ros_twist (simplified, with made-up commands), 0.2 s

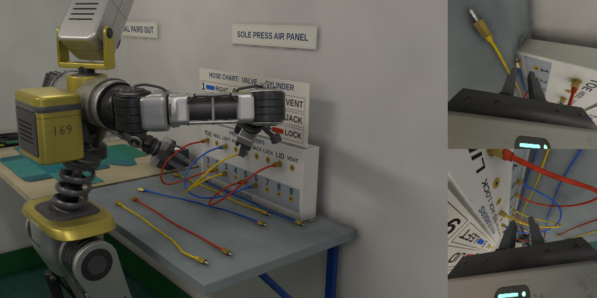R 522 -68 210, 28 58 -76, -77 -34 -54, 26. L 552 303 69, 73 -42 -54, 40 -38 83, 24. Base. Camera -528 -1244 617, 61 75 -25, 77 -63 1

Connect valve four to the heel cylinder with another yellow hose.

right_twist: {linear: {x: -0.032, y: -0.174, z: -0.037}, angular: {x: 0.34, y: 0.46, z: -0.38}}
right_gripper: {position: 0.026}
left_twist: {linear: {x: 0.001, y: 0.051, z: 0.009}, angular: {x: 0.20, y: 0.48, z: 0.41}}
left_gripper: {position: 0.024}
cmd_vel: {linear: {x: 0.000, y: 0.000}, angular: {z: 0.00}}
